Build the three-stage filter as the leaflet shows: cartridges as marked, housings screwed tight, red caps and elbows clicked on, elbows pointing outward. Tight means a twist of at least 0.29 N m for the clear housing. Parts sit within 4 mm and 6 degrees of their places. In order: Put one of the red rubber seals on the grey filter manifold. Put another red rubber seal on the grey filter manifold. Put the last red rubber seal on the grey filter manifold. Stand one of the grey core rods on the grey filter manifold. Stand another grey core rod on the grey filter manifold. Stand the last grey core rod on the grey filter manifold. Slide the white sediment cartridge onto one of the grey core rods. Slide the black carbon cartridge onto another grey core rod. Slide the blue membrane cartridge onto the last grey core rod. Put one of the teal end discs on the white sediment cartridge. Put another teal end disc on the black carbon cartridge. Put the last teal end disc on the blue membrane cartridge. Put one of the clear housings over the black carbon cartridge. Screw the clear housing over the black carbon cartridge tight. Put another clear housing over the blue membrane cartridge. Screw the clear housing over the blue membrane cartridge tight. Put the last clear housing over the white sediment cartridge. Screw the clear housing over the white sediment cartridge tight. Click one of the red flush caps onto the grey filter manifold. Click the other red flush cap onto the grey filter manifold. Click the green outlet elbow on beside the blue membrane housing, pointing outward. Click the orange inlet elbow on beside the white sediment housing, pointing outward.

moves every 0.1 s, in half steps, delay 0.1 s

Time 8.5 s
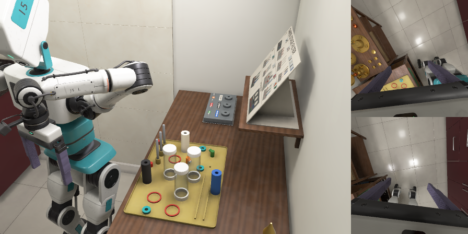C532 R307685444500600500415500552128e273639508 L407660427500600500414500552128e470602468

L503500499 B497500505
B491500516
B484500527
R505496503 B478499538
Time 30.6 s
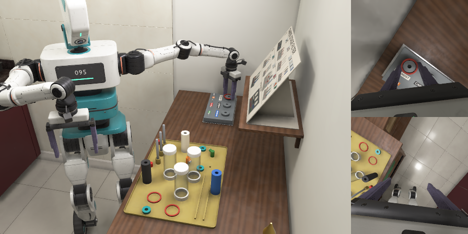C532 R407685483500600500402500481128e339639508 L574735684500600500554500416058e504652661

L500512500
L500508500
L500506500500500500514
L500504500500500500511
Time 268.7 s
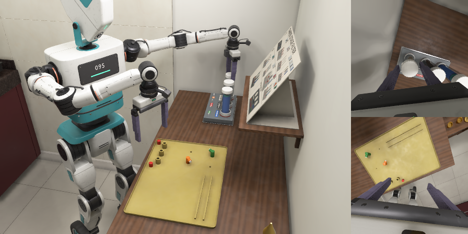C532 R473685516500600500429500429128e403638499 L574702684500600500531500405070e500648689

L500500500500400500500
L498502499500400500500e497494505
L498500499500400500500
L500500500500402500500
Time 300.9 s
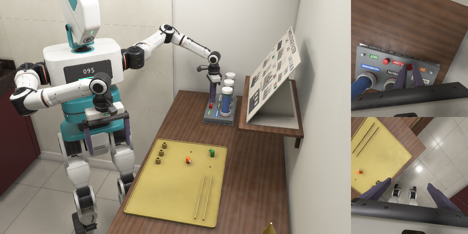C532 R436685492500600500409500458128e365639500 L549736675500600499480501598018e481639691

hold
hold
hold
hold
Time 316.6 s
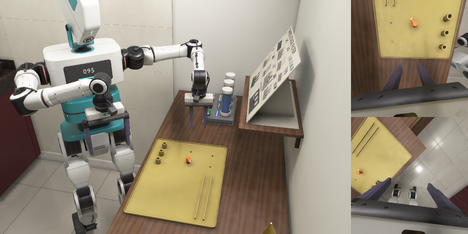C532 R436685492500600500409500458128e365639500 L522719576500600503401500511050e520649647

L484502449497536501500
L484502449497534501500
L483504450500536500500e511510452
L484506449500536500500e508512449
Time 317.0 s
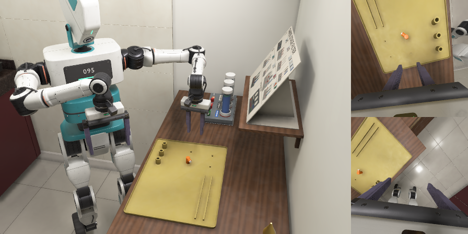C532 R436685492500600500409500458128e365639500 L518720564501600502407500537050e522653636

L485506447497536501500e506514454
L483510450497536501500
L483512450498536499500
L484516449498534499500
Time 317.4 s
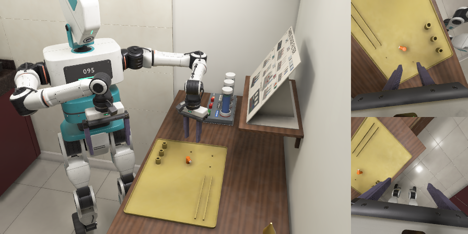C532 R436685492500600500409500458128e365639500 L515721554500600501419500559050e523655628

L485522451499534502500
L488532459499530502500
L491538467498522499500
L493536481498514499500
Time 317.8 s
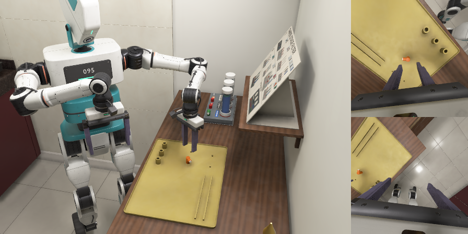C532 R436685492500600500409500458128e365639500 L512726544500600501437499578050e523659618

L497528492
L499516497
hold
hold
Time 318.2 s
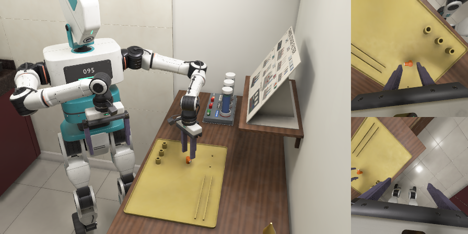C532 R436685492500600500409500458128e365639500 L511732541500600500442500582050e522662615

hold
L503504499500504500500
L503510499500510500500
L501516498500514500500
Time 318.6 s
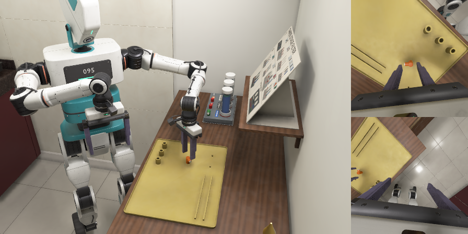C532 R436685492500600500409500458128e365639500 L511733541500600500444500583050e522662615

L501520498500514500500
L501528498
L501532498
L500528500
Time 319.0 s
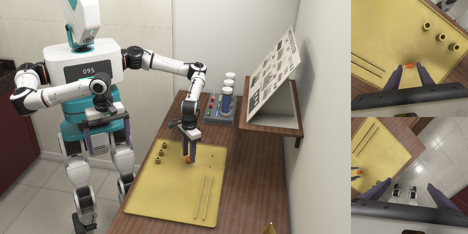C532 R436685492500600500409500458128e365639500 L511738540500600500451500587050e522663614

L500518500
L500508500
hold
hold
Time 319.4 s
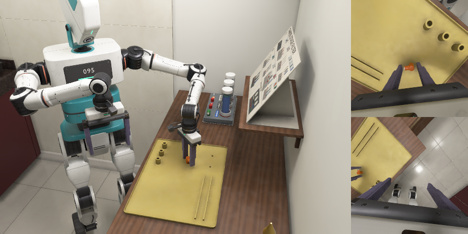C532 R436685492500600500409500458128e365639500 L511742540500600500450500587050e521665614

L500500500500500500468
hold
hold
hold
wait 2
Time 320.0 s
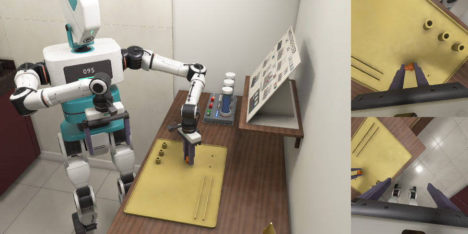C532 R436685492500600500409500458128e365639500 L511742540500600500450500587030e521665614

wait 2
L502480501
L502460505500498500500
L511444525500488500500
L519438549500478500500
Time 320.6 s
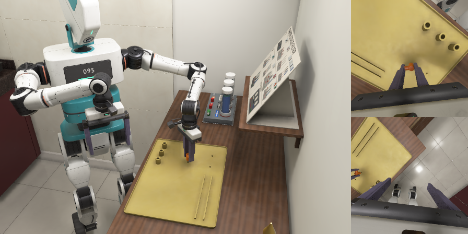C532 R436685492500600500409500458128e365639500 L512736541500600500449500586030e522663615

L524448566500470500500
L529464575502466501500
L530476578502464501500
L529482580502464501500
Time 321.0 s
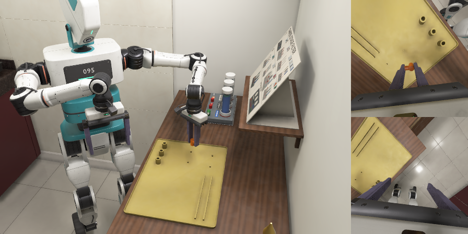C532 R436685492500600500409500458128e365639500 L518726556501600499430501571030e523657629

L526486581502464501500
L526490581502464501500
L527494579500464500500
L527494579500464500500
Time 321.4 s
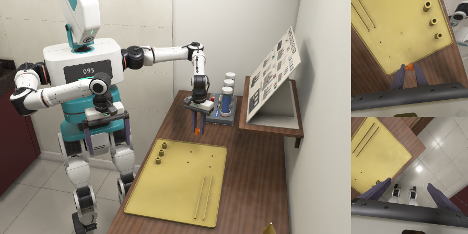C532 R436685492500600500409500458128e365639500 L524723574501600500413501549030e520649647

L525494580502466501500
L525496580502466501500e465470565
L525496580500464500500
L525494580500464500500
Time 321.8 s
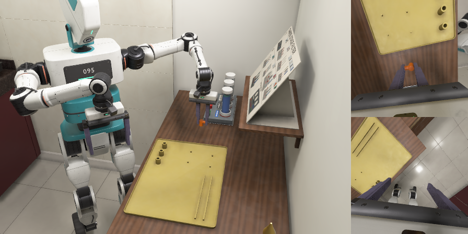C532 R436685492500600500409500458128e364639500 L530722592501600500403501524030e513641662

L524494582502464501500
L524496582502464501500
L522496581500464500500
L522494581500464500500
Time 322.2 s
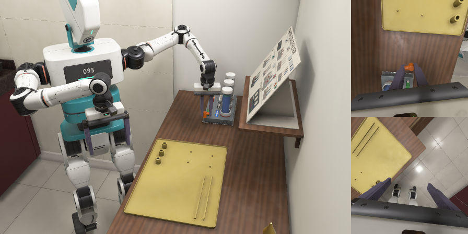C532 R436685492500600500409500458128e364639500 L535721610500600500400500496030e504635673

L522494581500464500500
L520496580500464500500e459488532
L519494582503464499500
L519494582503464499500
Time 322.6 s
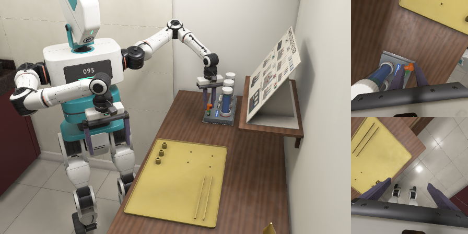C532 R436685492500600500409500458128e364639500 L540719628500600500405500468030e494630682

L519496582500464500500
L519496582500464500500
L517494583502466501500
L517494583500466500500
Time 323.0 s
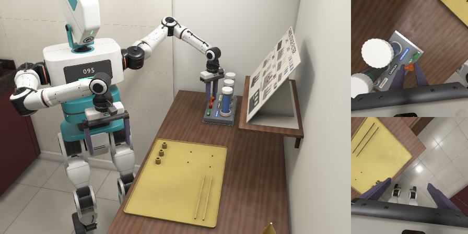C532 R436685492500600500409500458128e365639500 L544718646500600500418500443030e486628686

L517496583501464498500
L517496583501464498500
L517498583502464501500e484508510
L515500582502464501500e489510508
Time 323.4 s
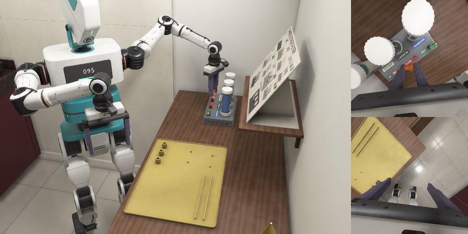C532 R436685492500600500409500458128e365639500 L548717665500600500437500423030e481627689

L515504582501464498500
L512508583501464498500
L513516581500464500500
L512526578502466501500
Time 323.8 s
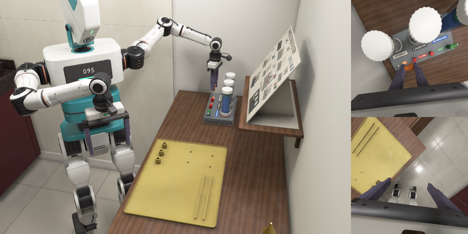C532 R436685492500600500409500458128e364639500 L551719683500600500461500408030e479629691

L510538564503474499500
L508544545503482499500
L504540524501490498500
L502530510501496498500
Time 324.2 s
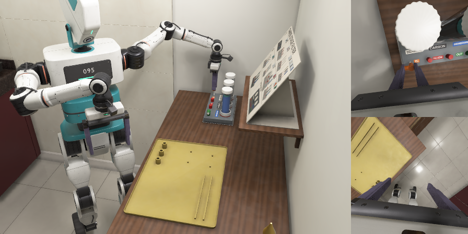C532 R436685492500600500409500458128e364639500 L553727696500600500478500402031e482634690

L499516502
hold
hold
hold
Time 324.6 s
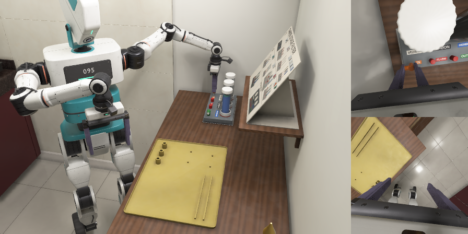C532 R436685492500600500409500458128e364639500 L553730696500600501479501402031e482636690

L500500500499500502500
L502502501
L503504499499498502500
L502506501
L500510500
